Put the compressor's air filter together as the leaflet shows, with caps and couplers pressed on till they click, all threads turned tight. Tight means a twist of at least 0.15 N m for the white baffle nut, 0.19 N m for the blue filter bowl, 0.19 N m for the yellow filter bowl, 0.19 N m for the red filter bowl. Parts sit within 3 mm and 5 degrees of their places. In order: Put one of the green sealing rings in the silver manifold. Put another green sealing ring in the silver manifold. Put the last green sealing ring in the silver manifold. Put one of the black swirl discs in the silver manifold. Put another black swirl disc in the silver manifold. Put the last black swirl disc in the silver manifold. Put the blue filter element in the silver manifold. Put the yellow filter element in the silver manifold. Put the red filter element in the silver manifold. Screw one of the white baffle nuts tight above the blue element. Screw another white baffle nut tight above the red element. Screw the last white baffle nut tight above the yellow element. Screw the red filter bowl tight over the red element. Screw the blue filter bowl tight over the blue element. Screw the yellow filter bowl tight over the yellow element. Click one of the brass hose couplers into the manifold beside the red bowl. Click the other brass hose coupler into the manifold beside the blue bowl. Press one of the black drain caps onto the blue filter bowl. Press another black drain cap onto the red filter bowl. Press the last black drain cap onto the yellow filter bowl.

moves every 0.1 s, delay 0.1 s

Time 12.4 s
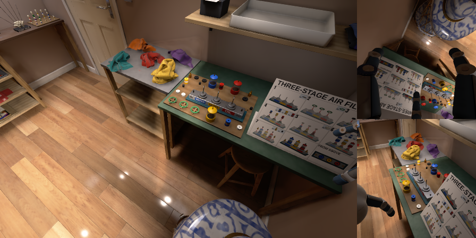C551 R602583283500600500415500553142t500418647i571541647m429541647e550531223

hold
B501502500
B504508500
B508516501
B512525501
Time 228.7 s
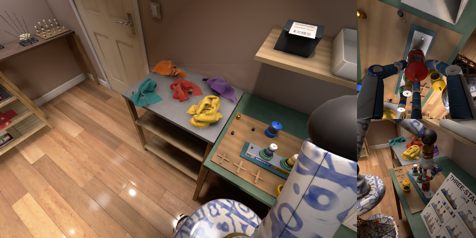C551 R632635301500600500430500428045t500469646i526515647m474515646e560544280

R500499500t500498499i501501499m498501499
Rt500498500i501501500m498501500
Rt500497500i503502500m497502500
R500500500t500498500
Rt500498500i503502500m497502500
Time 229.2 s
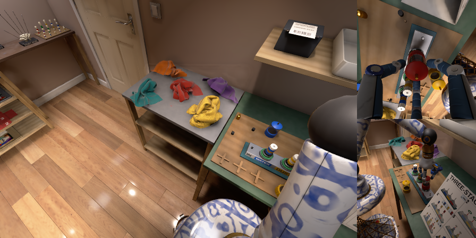C551 R632635302500600500431500428052t500466646i530517647m471517646e560544280

hold
R500500500500488500500m498501500
R500500500500465500500t500499501
R500500500500449500500
R500499500500444500500
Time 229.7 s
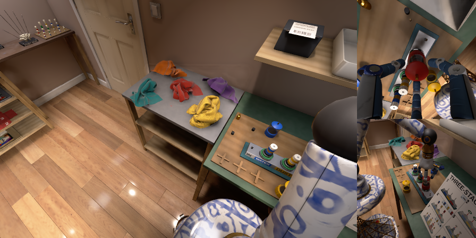C551 R632635302500600500450500413057t500464646i532518647m469518646e561543278

R500499500500444500500
R500500500500444501500
R500500500500444501500
R500500500500444500500
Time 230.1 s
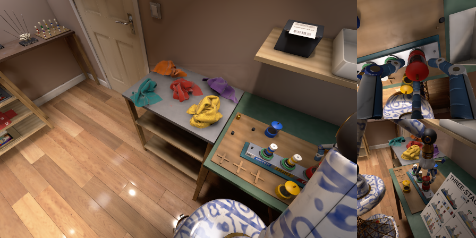C551 R632635302500600500532500405057t500463647i532518647m469519646e564541272

R500499500500445500500
R500499499500444500500
R500500500500444501500
R500500500500444501500
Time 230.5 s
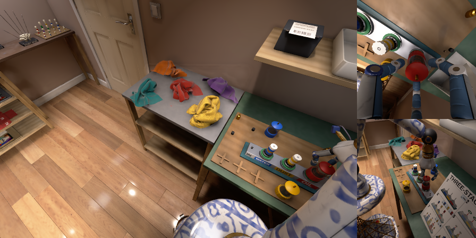C551 R632635302500600500593499462057t500463647i532518647m469519646e567539267

R500500500500444500500
R500500499500444500500
R500500500500444500500
R501500500500444501500
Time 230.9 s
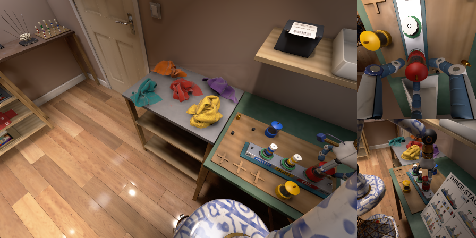C551 R632635301500600500589500545057t500463647i532518647m469519646e570539264

R500500500500445501500e503500497
R500500500501444500500
R500500500501444500500
R500500500500444500500
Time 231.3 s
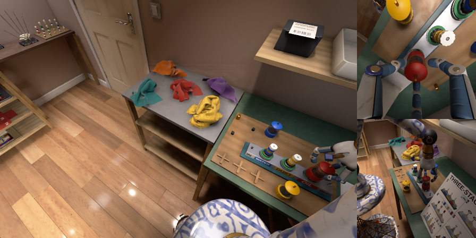C551 R633635301500600500525500597057t500463647i532518647m469519646e571538262

R500500500500444500500
R500500500500444500500
R501500499500444500500
R500500500500444500500
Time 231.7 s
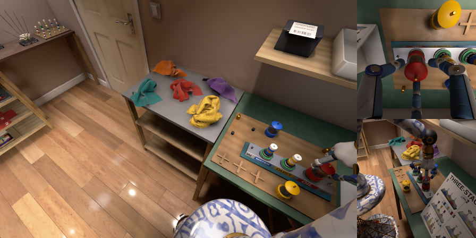C551 R633635301500600500444500583057t500463647i532518647m469519646e573538259

R500500500501444500500
R500500499501444500500
R500500499500457500500t500506500i495498500m503498501
R500500500500480500500
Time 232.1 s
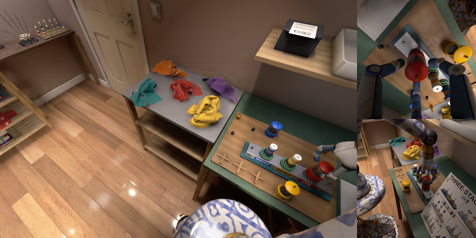C551 R633635301500600500401500512057t500463647i532518647m469519646e575538257

Rt500506500m504497500
Rt500502500i499499500m501499500
R500500500500500500500t500505498i495497498m506496498
Rt500510497i488493496m512493496
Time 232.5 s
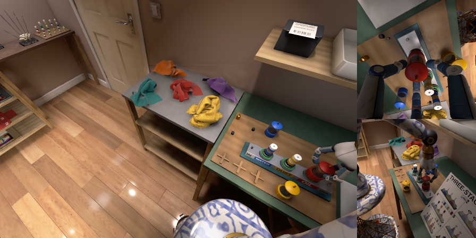C551 R633635301500600500400500493045t500470647i527516646m473515646e576538256

Rt500515494i482490492m518490492
Ri483490493m516491493
R500499500500513500500i484490494
R499499500500536500500m515491494
R499499500500551500500i484490493
R499499500500555500500
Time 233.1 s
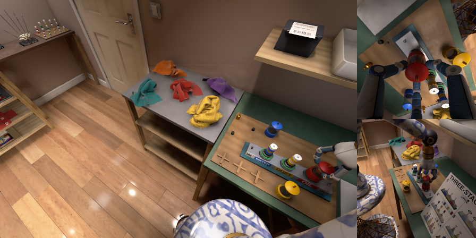C551 R633636301500600500402500519043t500471646i526515646m475515646e575538257

R499499500499556500500
R499499501499556500500
R500499501500556500500
R500498500500556500500e493500508
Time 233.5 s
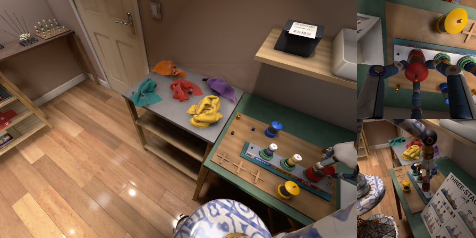C551 R633636301500600500449500586043t500471646i526515646m474515646e573538259

R499498500500556500500
R499498501500556500500
R499498501500556500500
R499498501500556500500
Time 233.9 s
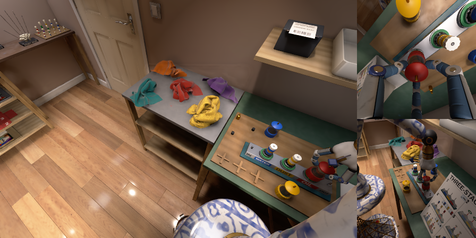C551 R632636301500600500531500595043t500471646i526515646m474515646e571538262

R500498500500556500500
R500498500500556500500
R499498501500556500500
R499498501500556500500
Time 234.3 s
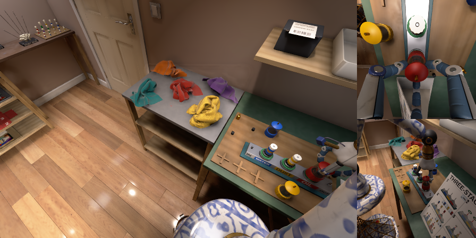C551 R632636301500600500592500539043t500471646i526515646m474515646e569539265

R499498500500556500500
R500498500500556500500
R500498500500556500500
R499498500500556500500
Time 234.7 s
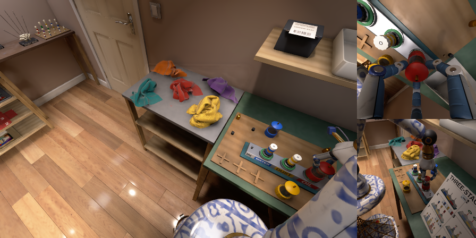C551 R632636301500600500590500457043t500471646i526515646m474515646e567540268

R499498500500556500500m515490493
R500498500500556500500
R500498500500556499500
R499498500500556499500e490505514
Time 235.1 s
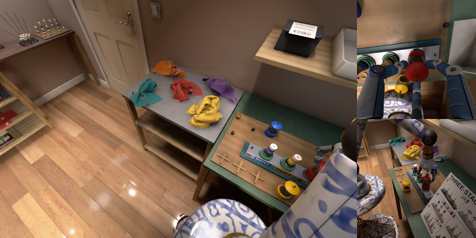C551 R632636302500600500526500404043t500471646i526515646m475515646e565541272

R499498500500556500500
R500498500500556500500i482493493m512487494
R500498500500544500500i480496493m510484494
R500498500500522500500i479498493m508482494
